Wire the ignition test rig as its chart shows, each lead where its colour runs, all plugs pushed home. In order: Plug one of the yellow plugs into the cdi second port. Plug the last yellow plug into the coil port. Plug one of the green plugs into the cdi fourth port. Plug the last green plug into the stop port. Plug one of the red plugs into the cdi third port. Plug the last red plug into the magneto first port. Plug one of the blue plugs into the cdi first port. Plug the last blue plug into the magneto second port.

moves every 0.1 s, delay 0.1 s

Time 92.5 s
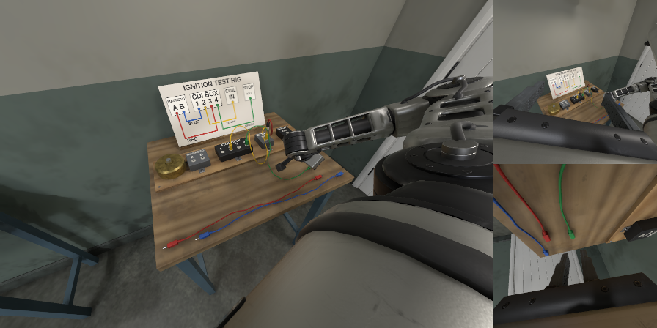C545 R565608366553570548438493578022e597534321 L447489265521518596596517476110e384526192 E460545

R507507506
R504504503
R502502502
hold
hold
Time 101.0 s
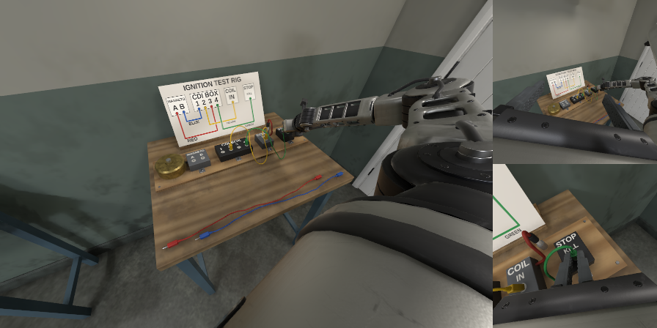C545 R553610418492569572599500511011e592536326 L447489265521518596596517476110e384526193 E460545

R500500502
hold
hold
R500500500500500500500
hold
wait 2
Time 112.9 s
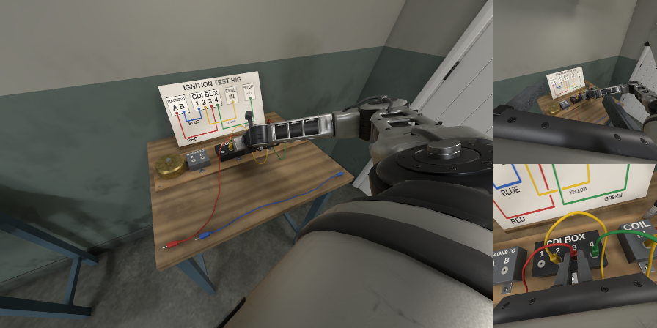C545 R495610390467568566589500545011e578548333 L447489265521518596596517476110e384526193 E460545

hold
hold
R500500500500500500500
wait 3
R500500499500500500511
hold
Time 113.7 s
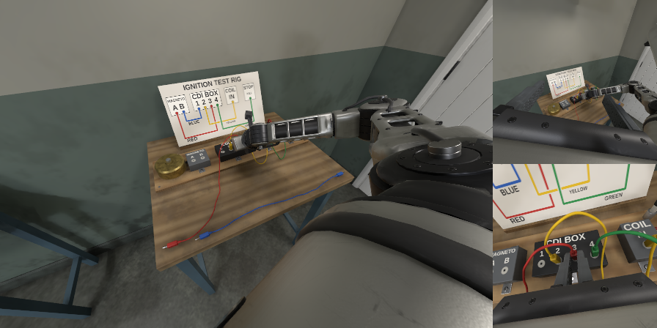C545 R495610390467568565589500545011e578547333 L447489265521518596596517476110e384526193 E460545

hold
hold
R502496497
R507488489499500499500
R510479479498501502500
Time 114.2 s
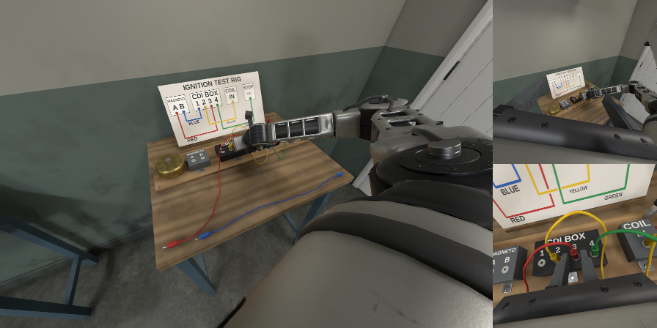C545 R495609390467568565589500545022e578547333 L447489265521518596596517476110e384526192 E460545

R510474471495503509500
R507475466490506515500
R500482462486508519500
R493490460484508521500
R487497460483509521500
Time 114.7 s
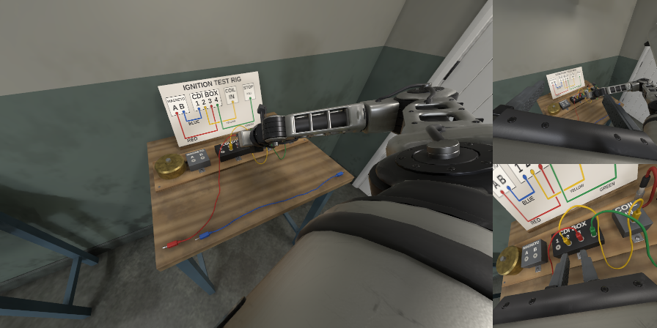C545 R499597373459570559590524536022e590539327 L447489265521518596596517476110e384526193 E460545

R483501461481509519500
R481503461480508518500
R481504461479509517500
R482503461477509515500
R482503461476509513500
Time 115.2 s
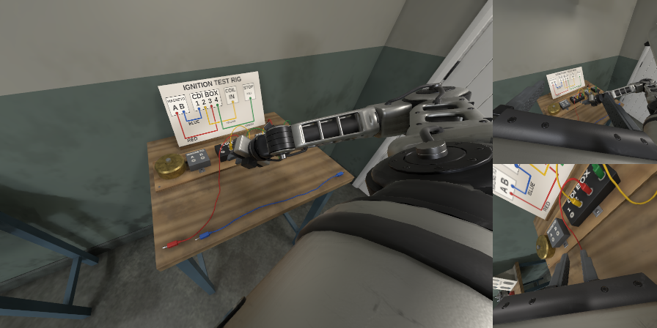C545 R490597351442570542578563504022e592539325 L447489265521518596596517476110e384526193 E460545

R482503462476509511500
R481503462476509510500e492509506
R482503461475509509500e488510506
R482503461474509507500e488513506
R482504462474509505500e485516506
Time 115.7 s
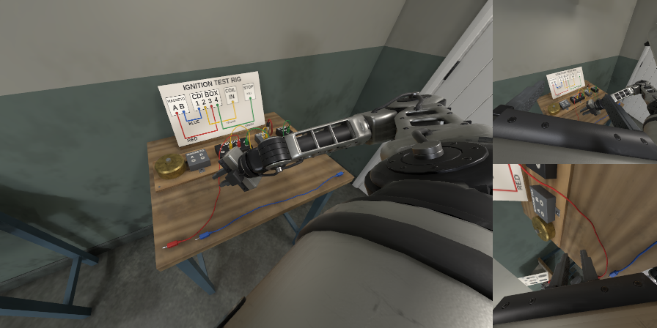C545 R480599330432570520560569460022e587544328 L447489265521518596596517476110e384526193 E460545

R482503462474509503500e483516507
R482503462473509501500e481520505
R482504463473509499500e480530500
R480507464474510498500e478540495
R478510467474510496500e474547489
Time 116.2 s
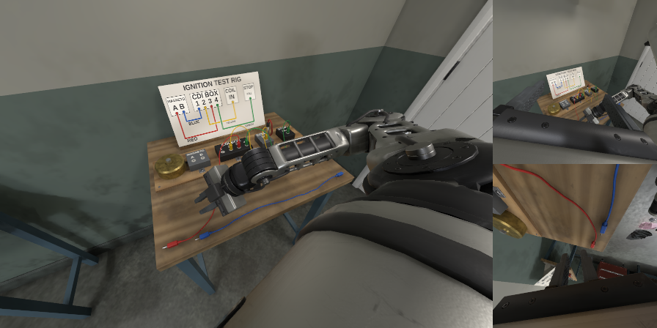C545 R470601309430572496546541421022e577556330 L447489265521518596596517476110e384526192 E460545

R474515473475510494500e470554479
R473518479478508494500e469553472
R476518486487505496500e474540475
R482515493495502498500e481526481
R489509497e489515487
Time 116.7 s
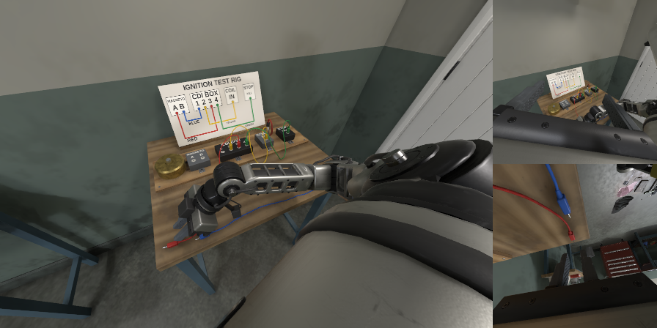C545 R456609295435572477534500406022e562582320 L447489265521518596596517476110e384526193 E460545

R495505498e494509491
R497502500e497507493
R499501500e499505494
hold
hold
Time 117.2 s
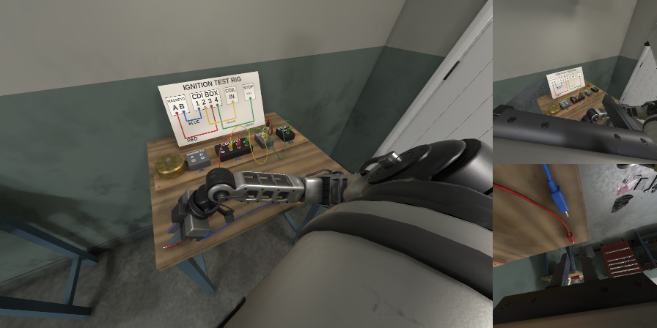C545 R453612294435572476533499406022e559588314 L447489265521518596596517476110e384526193 E460545

hold
R497505500
R494511500500499500500e496508492
R494516499500498500500e496511487
R496518499500498501500e498508489
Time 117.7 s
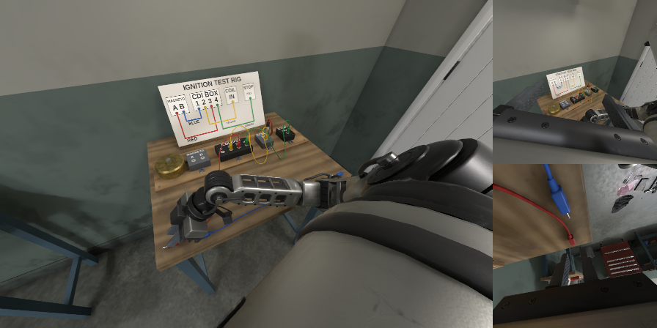C545 R451615294435572476534499406022e558589313 L447489265521518596596517476110e384526192 E460545

R498516500
R499514500
R500510500
R500506500
R500503500
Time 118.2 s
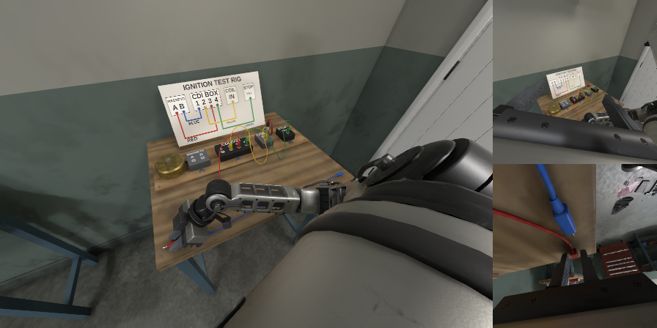C545 R450622294435572475536500407022e558592309 L447489265521518596596517476110e384526193 E460545

hold
hold
R500500500500500500478
hold
hold
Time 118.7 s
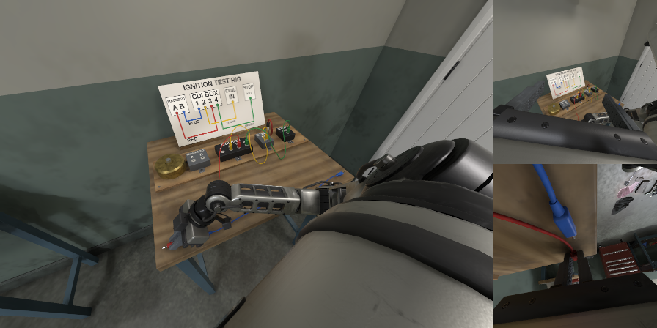C545 R450623294435572475536500407011e558592308 L447489265521518596596517476110e384526193 E460545

hold
hold
hold
R503488501501499500500
R506475503504498501500
R507468503512494505500
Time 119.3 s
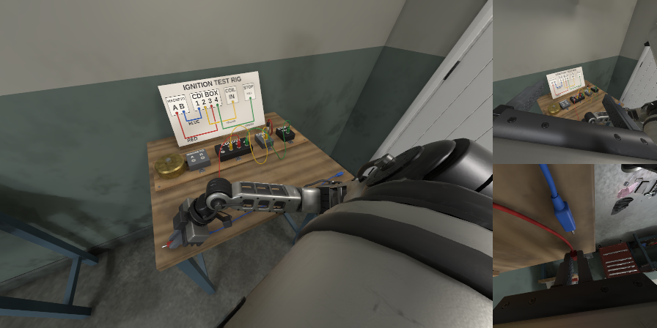C545 R451619294435572475537501407011e558592309 L447489265521518596596517476110e384526193 E460545

R508467503520491508500
R507466507524490508500
R506468512525490507500e505485517
R505474520525490505500
R503480527525490504500
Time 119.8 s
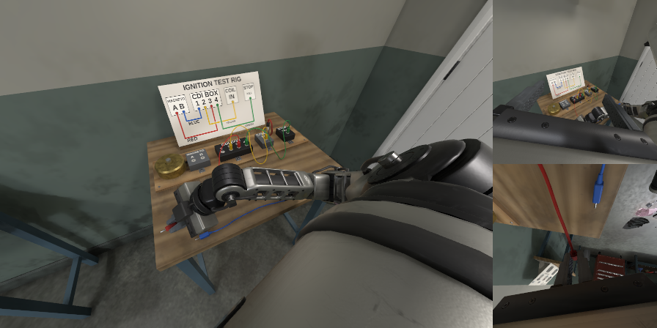C545 R455601299428569493549542423011e561586316 L447489265521518596596517476110e384526193 E460545

R500487532526490502500
R498493534526491500500
R497497535526491499500
R497497536526491497500
R498497536525491495500e497484513
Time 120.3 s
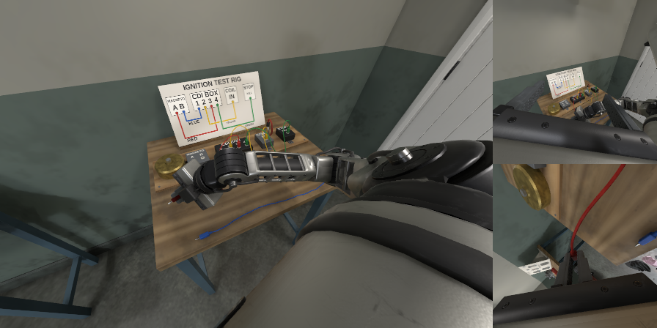C545 R455596317427567513559571463011e563577324 L447489265521518596596517476110e384526193 E460545

R498497536525492493500e496484513
R498497536525492492500
R498497536524491490500
R498497536523491488500
R498497537523491487500
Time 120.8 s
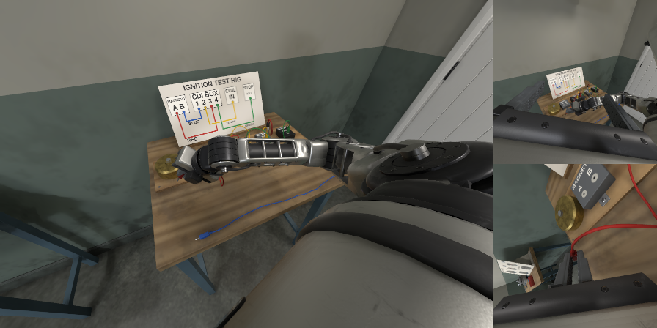C545 R453594337434567534573567509011e560569330 L447489265521518596596517476110e384526192 E460545

R498496536522491486500
R499497536521491484500
R499498536519491482500
R498501536518491482500e484484510
R497509533517491481500e483489507
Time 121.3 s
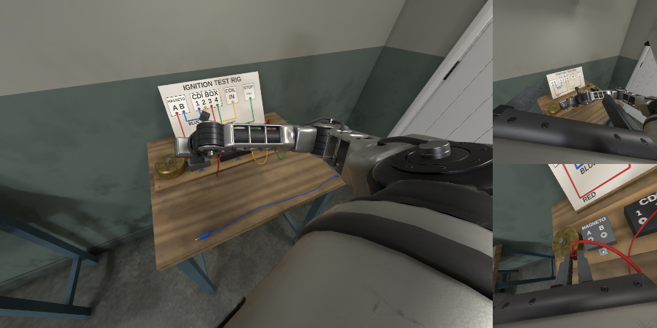C545 R453593358448569550584532544011e554563336 L447489265521518596596517476110e384526192 E460545

R497516529515491481500e482497503
R496521520510493486500e486501501
R497521511506497493500e491503499
R498515505503499497500e495504498
R499508502
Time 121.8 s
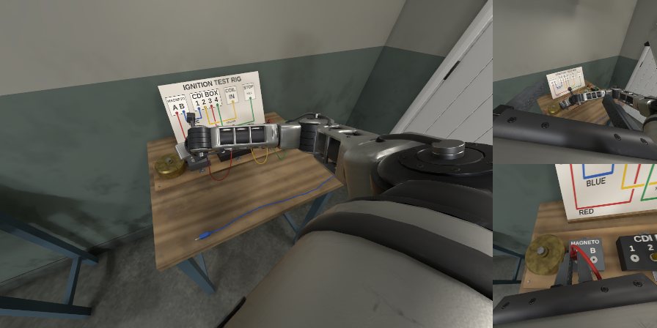C545 R451602369459569559582500557011e546560337 L447489265521518596596517476110e384526193 E460545

R499504501
hold
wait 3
R501501500
R501502499
R501503499
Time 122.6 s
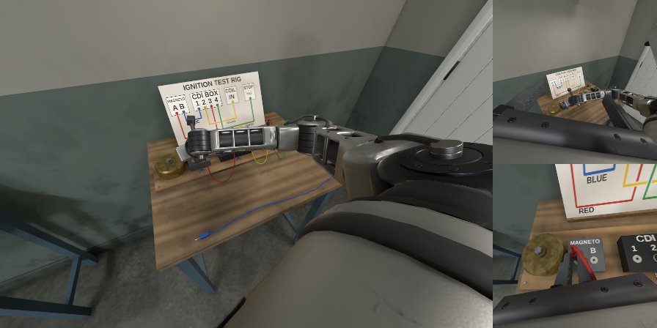C545 R451604370459569559582500557011e545561337 L447489265521518596596517476110e384526192 E460545

R500504499
R500505500
R500506500
R500506500
R501506500
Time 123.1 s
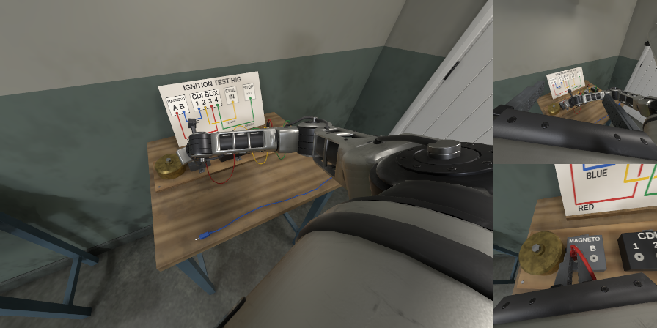C545 R451606369459569559582500557011e545562337 L447489265521518596596517476110e384526192 E460545

R502508499
R502509499
R502510499
R502510499
R503511499
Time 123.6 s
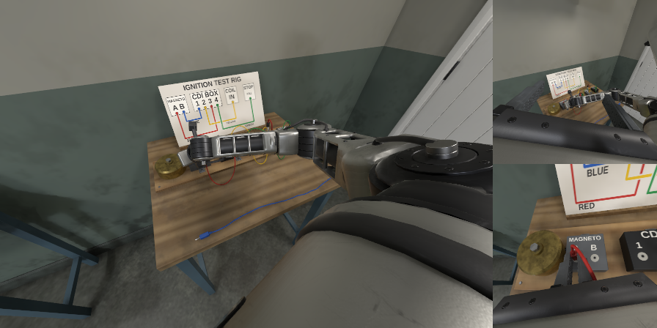C545 R450608370458568560582500558011e545564336 L447489265521518596596517476110e384526193 E460545

R503513499
R503515499
R503516499
R503515499
R503518499
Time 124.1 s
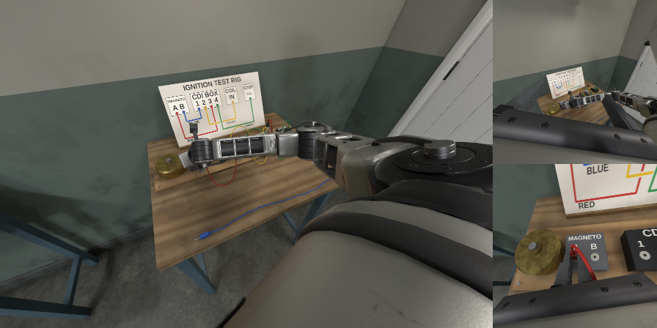C545 R450610370457567560582500558011e545564336 L447489265521518596596517476110e384526193 E460545

R503520499
R499502501500500500500
hold
hold
hold
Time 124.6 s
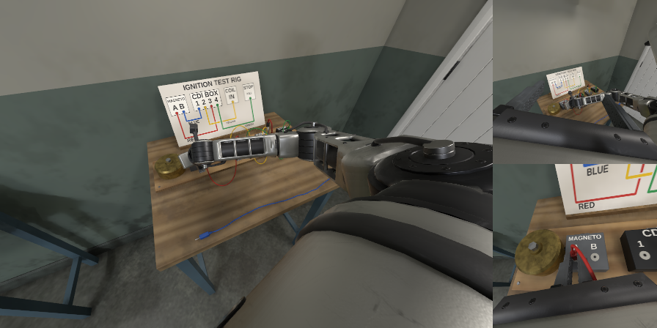C545 R450610369457567561582500558011e546565335 L447489265521518596596517476110e384526192 E460545

hold
hold
R499500501
R499499501
hold
R499499501500500500500
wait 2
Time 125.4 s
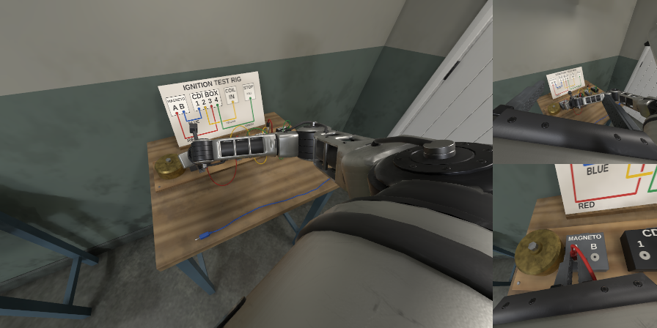C545 R450610370457567560582500557011e546565335 L447489265521518596596517476110e384526193 E460545

R499499501500500501511
hold
hold
hold
R504495496
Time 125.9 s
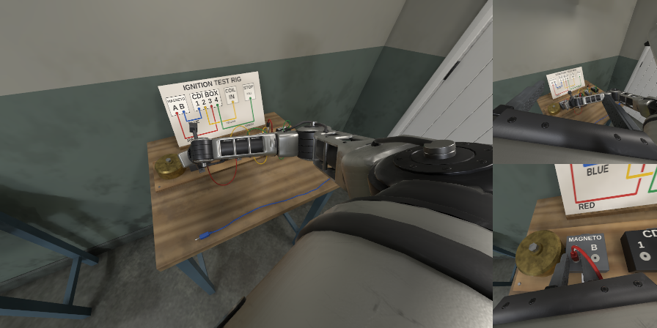C545 R450609370457567560582501557022e546564335 L447489265521518596596517476110e384526193 E460545

R509487488
R517479480502499497500
R526472474504499493500
R537474476506498487500
R547484483507496480500
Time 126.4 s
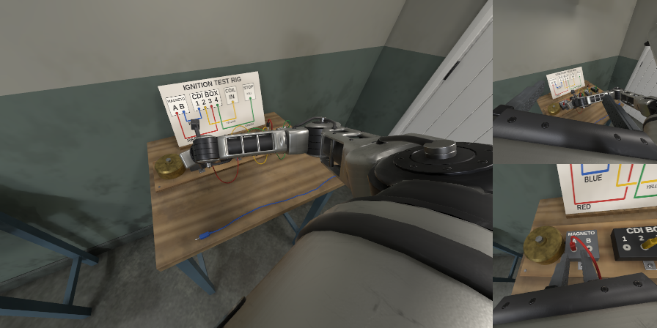C545 R458600362460567562581495558022e551562336 L447489265521518596596517476110e384526192 E460545

R554494491508495475500e523481503
R558501496507494473500e525481501
R560503499505494472500
R560504499503494472500
R560504499500493472500
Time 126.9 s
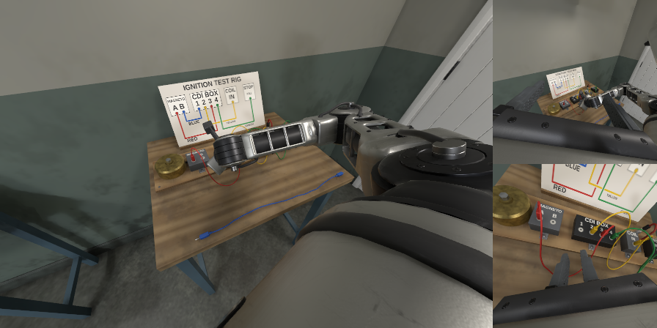C545 R487597356484571568563454563022e565552337 L447489265521518596596517476110e384526192 E460545

R561504499498493472500
R561504499497493472500
R560503499496493473500
R560503499494493474500
R560503498492493474500
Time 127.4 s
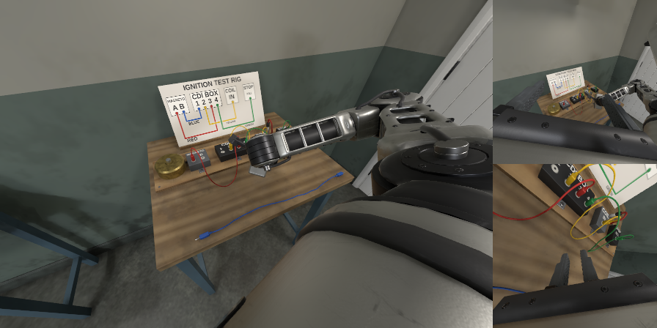C545 R520599356513574566523433571022e583543331 L447489265522518596596517476110e384526192 E460545

R560504498490492475500
R559503499488492476500
R558503499487493476500
R558503498485493477500
R558504499483493478500
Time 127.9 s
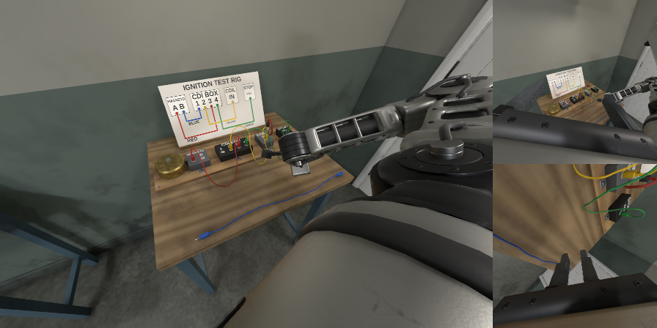C545 R553600355539574555482448583022e598533320 L447489265522518596596517476110e384526193 E460545

R558505500482493480500
R555510503481494481500
R552516508480494482500
R543520511483495487500
R530519510
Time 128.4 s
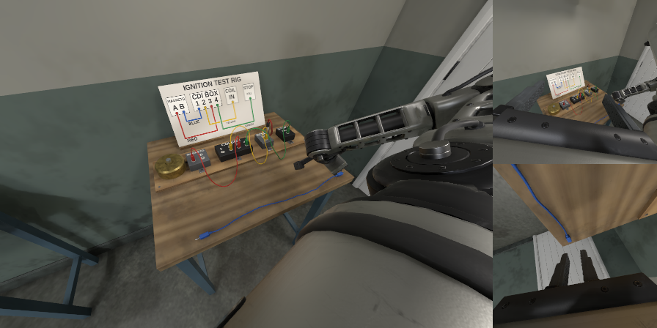C545 R584605356561570535458491590022e604525312 L447489265521518596596517476110e384526193 E460545

R517514508
R509508505500500500500
R504504502
hold
R500500500
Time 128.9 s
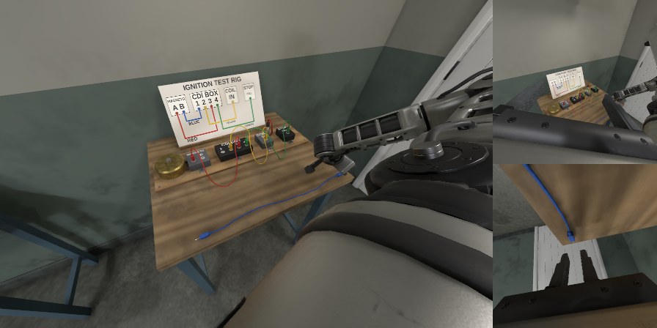C545 R594612360564570531456500590022e604526313 L447489265521518596596517476110e384526192 E460545

hold
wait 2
R502505501
R504511502500501500500
R504515501
R503517501500501500500
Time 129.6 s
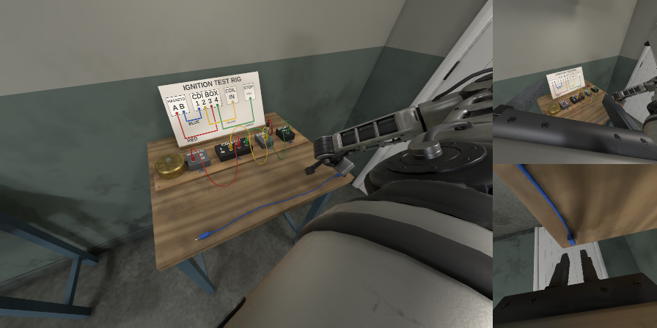C545 R595615360564570531457500590022e603527314 L447489265521518596596517476110e384526192 E460545

R502516501
R500513500
R500509499
R500506500
hold
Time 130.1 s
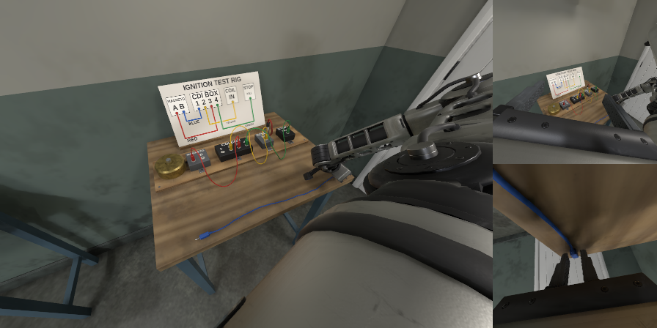C545 R596622360565570530458500591022e601530317 L447489265521518596596517476110e384526192 E460545

hold
R500500500500500500478
hold
hold
hold
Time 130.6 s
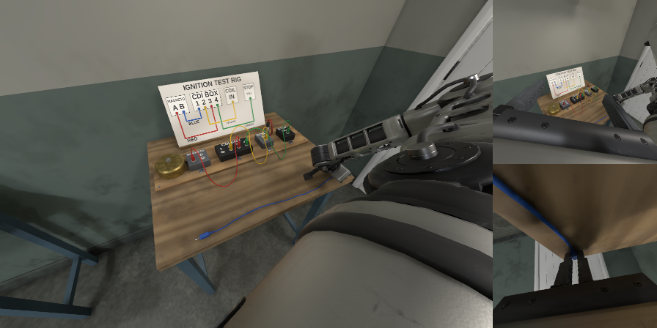C545 R596623360565570530458500591011e601531317 L447489265521518596596517476110e384526192 E460545

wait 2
R497487498
R493472497502500501500
R489458495510503506500e516482477
R484452495519506512500
R472458498522507516500
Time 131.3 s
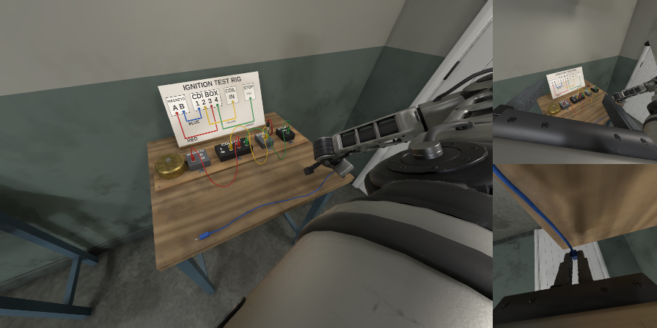C545 R593612359562570534459492591011e605525311 L447489265521518596596517476110e384526192 E460545

R459468503522508518500
R450481508520508520500
R446491511518507521500
R443496511517507523500
R442497511515508524500
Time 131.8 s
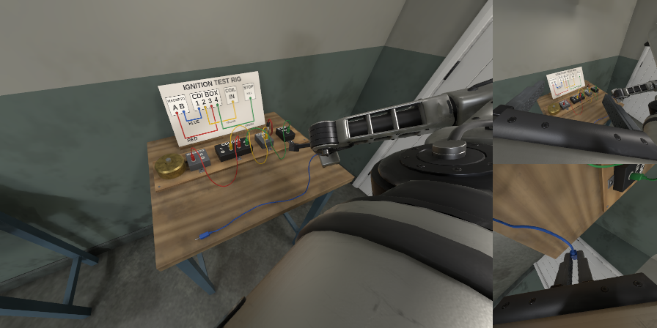C545 R570596361543572554484447583011e607524308 L447489265521518596596517476110e384526193 E460545

R443497511513508525500
R443497511511508526500
R443497511509507527500
R443497511507507527500
R442497511505508528500
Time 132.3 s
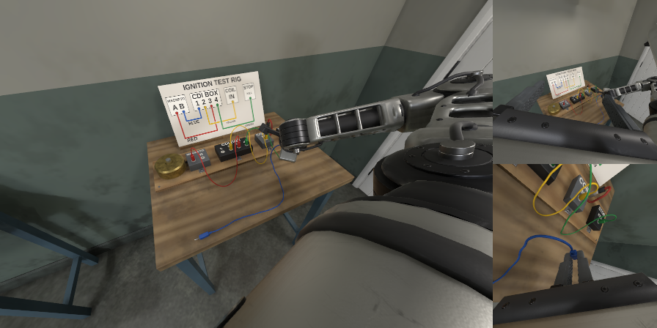C545 R538594367518572567527431567011e597533321 L447489265521518596596517476110e384525193 E460545

R442497511502508528500e475510520
R442496511500508528500e475506519
R442496511498507528500e475509516
R442497510496507528500e474512514
R443498510494508528500e473511513
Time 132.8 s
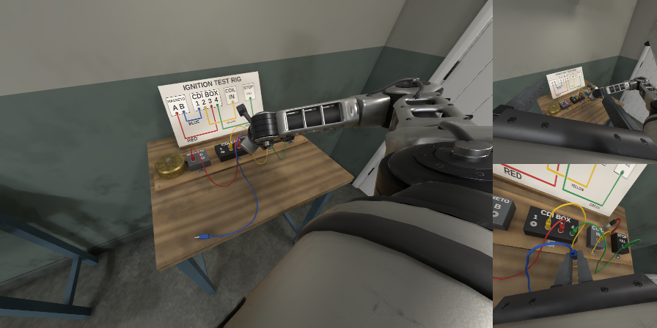C545 R506593374489572569568455558011e583539332 L447489265521518596596517476110e384526192 E460545

R445505513492508527500
R451514515490506525500
R470522513493504516500
R488524510498502507500
R497519506
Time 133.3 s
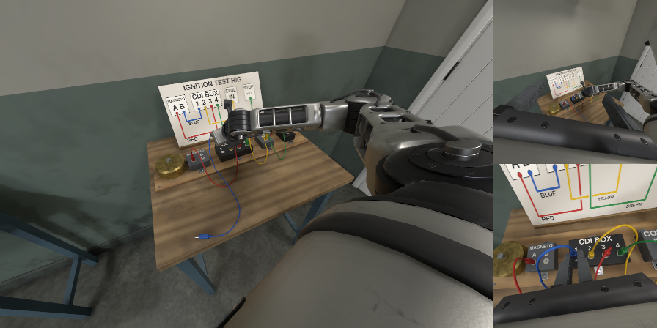C545 R479598381466571561586499550011e569547337 L447489265521518596596517476110e384526192 E460545

R500511503
R500504502
hold
R501501500
hold
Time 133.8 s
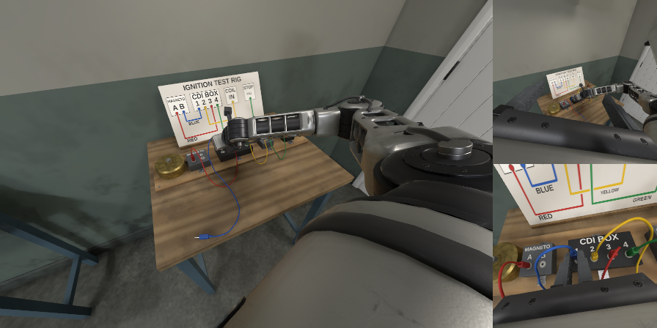C545 R478603383464571561587500550011e567549337 L447489265521518596596517476110e384526192 E460545

hold
R500500500
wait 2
R500501500499500500500
R500502500
R499504500
R500506499
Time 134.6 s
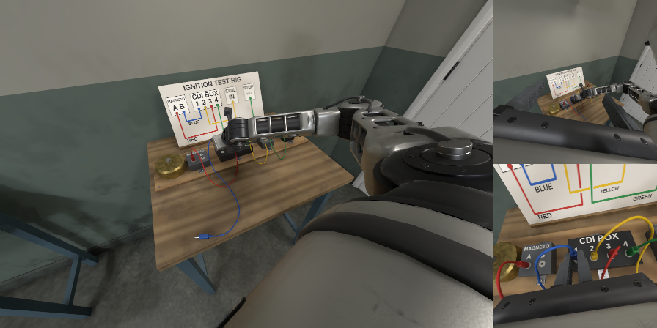C545 R478604383465571561587500550011e567550337 L447489265521518596596517476110e384526192 E460545

R500506499
R500505500
R500505500
R500506499
R500506499
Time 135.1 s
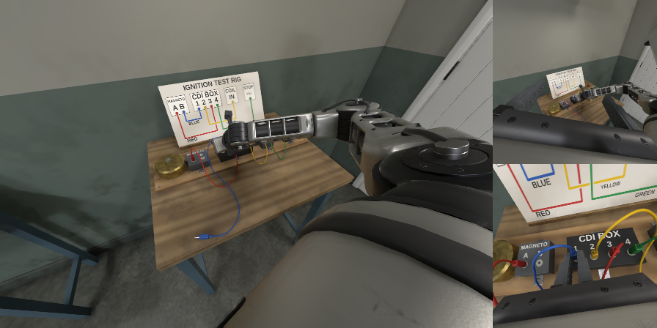C545 R478607382465571561587500550011e567551337 L447489265521518596596517476110e384526192 E460545

R501507499
R501509499
R501510499
R501509499
R501511499
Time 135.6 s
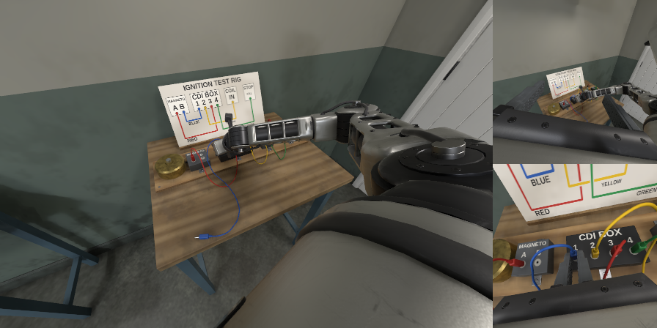C545 R478609383464570562587500550011e567552337 L447489265521518596596517476110e384526193 E460545

R501513499
R501515499
R501515499
R501516499
R501518499
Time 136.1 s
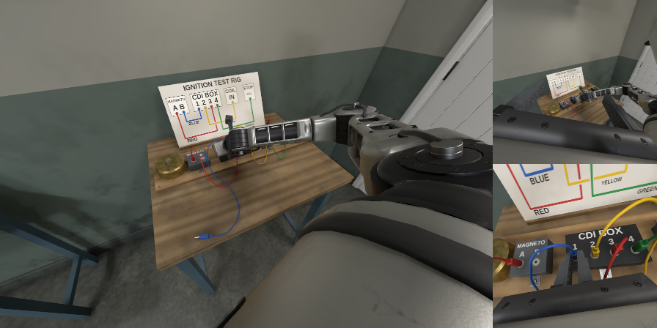C545 R478610383464569562587500550011e566553337 L447489265521518596596517476110e384526193 E460545

R501521499
R500502500498500499500
hold
hold
hold
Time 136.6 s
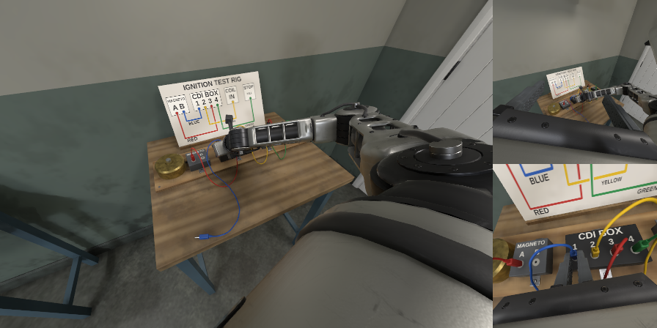C545 R478610382464570562587500550011e567553336 L447489265521518596596516476110e384526192 E460545

hold
hold
R501501498498500499500
R501500498
hold
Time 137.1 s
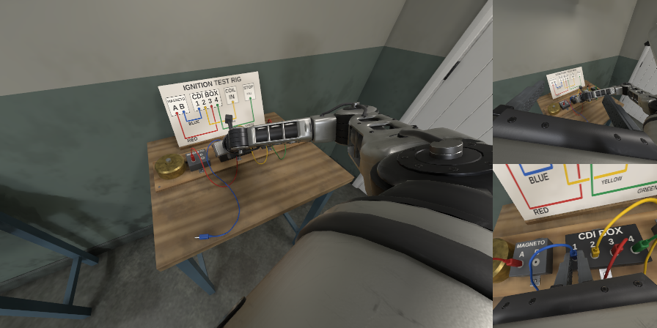C545 R478610382464571561587500550011e567553336 L447489265521518596596517476110e384526192 E460545

hold
R500500500500500500500
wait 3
R500500500500500500511
hold
hold
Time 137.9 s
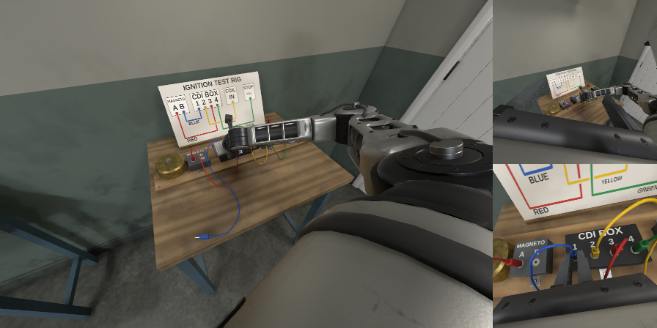C545 R478610383464570561587500550020e567553336 L447489265521518596596517476110e384526192 E460545

hold
R502496496
R508487488499500499500
R512478480497501502500
R512474475491505510500
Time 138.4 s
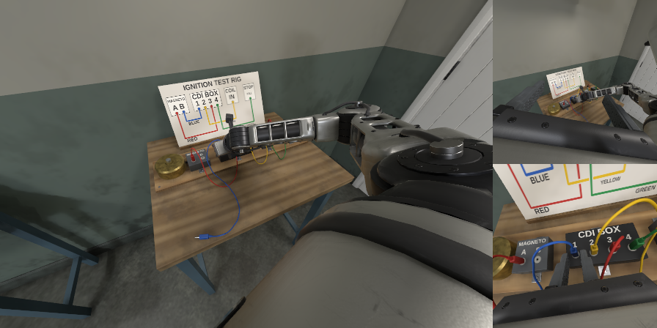C545 R480608380465571561587500550022e569551336 L447489265521518596596517476110e384526192 E460545

R511477472486509516500
R509483468482512518500
R506489464480513518508
R503495463479513517500
R502499462478513516500
